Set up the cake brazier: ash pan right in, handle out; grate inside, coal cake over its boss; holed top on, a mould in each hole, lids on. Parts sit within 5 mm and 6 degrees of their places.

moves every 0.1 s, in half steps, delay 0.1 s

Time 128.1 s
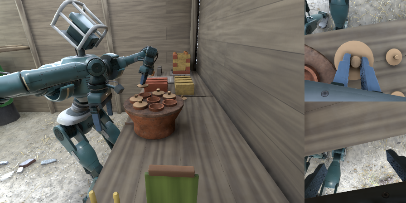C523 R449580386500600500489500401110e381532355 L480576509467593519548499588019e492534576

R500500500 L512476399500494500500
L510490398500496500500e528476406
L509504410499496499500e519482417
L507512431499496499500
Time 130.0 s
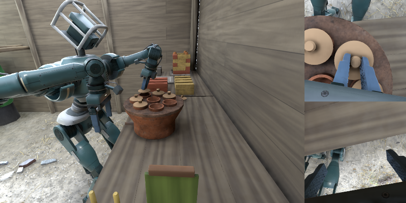C523 R449580385500600500489500401110e380533355 L484577481466593517544499590019e503529547

L499522501
L500514500500500500516
L500506500
L500504500
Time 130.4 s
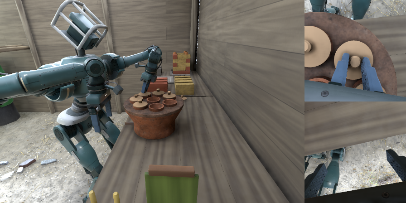C523 R449580386500600500489500401110e380533355 L484582481466593517544499590028e503531547

hold
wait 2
L500498500
L500492500
L500482500
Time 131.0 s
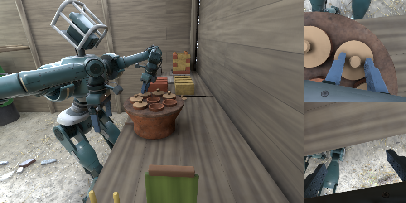C523 R449580385500600500489500401110e380533355 L484582481466593517544499590035e503531547

L500470500
L503464506
L507466534497498497500
L513476570495498491505e479492577
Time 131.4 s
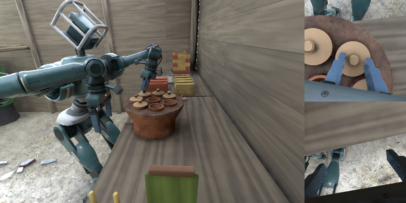C523 R449580385500600500489500401110e380533355 L484576481466593517544500590035e503529547

L518496593495498488500e471506604
L519518603495496488500e462522609
L520534601495496488500e455534610
L520544601496498487500
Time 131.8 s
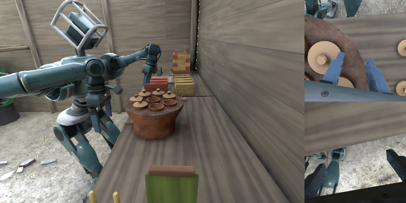C523 R449580385500600500489500401110e380533355 L487575499473596512542500591040e496530567

L519552597496498487500
L520556593496496487500
L519558591493496487500
L518562590495498488500
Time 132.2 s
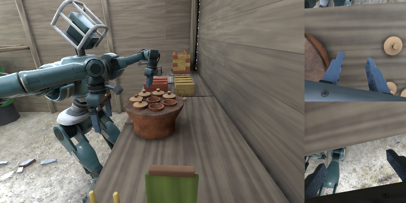C523 R449580385500600500489500401110e380533355 L491586520482598508539500592040e483541589

L518564590496498487500
L519564588496496487500
L519562588495496486500
L519562586496498487500e405534536
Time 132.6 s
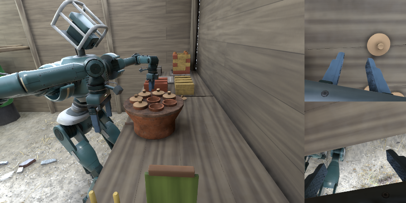C523 R449580385500600500489500401110e380533355 L495600540491600503537501593040e463550603

L514558571498498489500e424526524
L511550553498498491500
L506530530
hold
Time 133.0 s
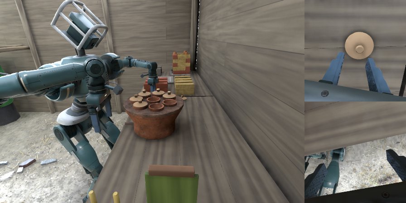C523 R449580386500600500489500401110e380533355 L498612555499600500536500593040e446555609

L500500500
hold
hold
L500500500
L500512500
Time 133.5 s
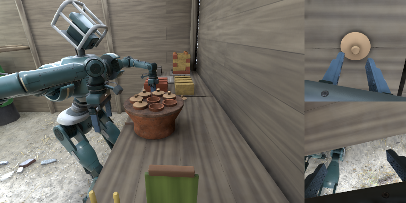C523 R449580385500600500489500401110e380533355 L498613557499600500536500593040e445555609

L500530500499500499500
L501546501
L501552501
L501548499
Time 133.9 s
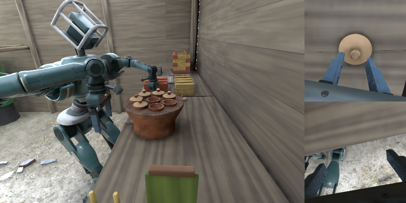C523 R449580386500600500489500401110e380533355 L498621557500600499536501593040e445554609

L500540500
L500528500501500499460
L500514500
hold
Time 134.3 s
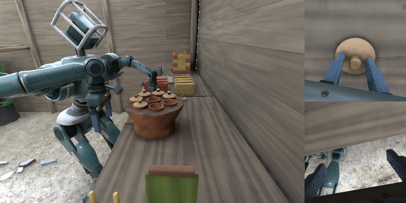C523 R449580386500600500489500401110e380533355 L498628557500600500536500593034e448553609

hold
hold
hold
L500494500
L500482500
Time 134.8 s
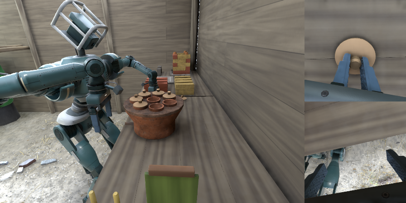C523 R449580385500600500489500401110e380533355 L498629557500600500536500593019e448553609

L502462493e491510502
L502442482
L506426462
L511418441500502500500
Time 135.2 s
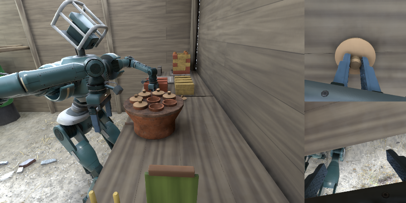C523 R449580386500600500489500401110e380533355 L498621555501600500535500593019e447554609

L513418425
L513422420499502501500
L514422418
L514424421500502500500
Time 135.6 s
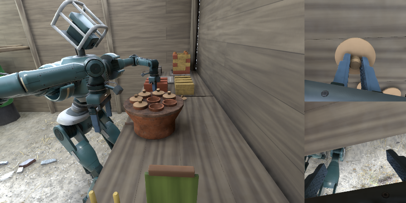C523 R449580385500600500489500401110e380533355 L501603540500600500537500593019e461551604

L514422421500504500500
L514422421
L514424418e568450435
L515426416500502500500e562446429
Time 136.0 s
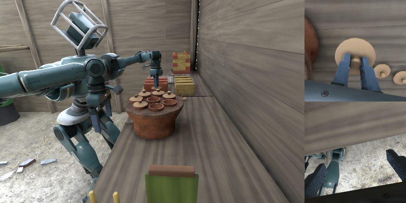C523 R449580386500600500489500401110e380533355 L504586523500600500538500592019e479543593

L515430413e557446420
L516436409500502500500e550446416
L518450404499502499500
L518466396497502500500
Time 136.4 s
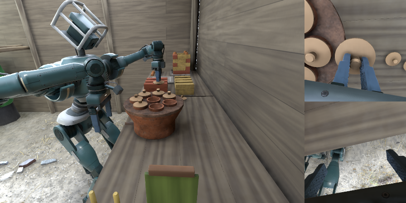C523 R449580385500600500489500401110e380533355 L508571504500600501540499592019e491531576

L518482393499504501500
L520492389
L520498389499502499500
L521500390e514484394
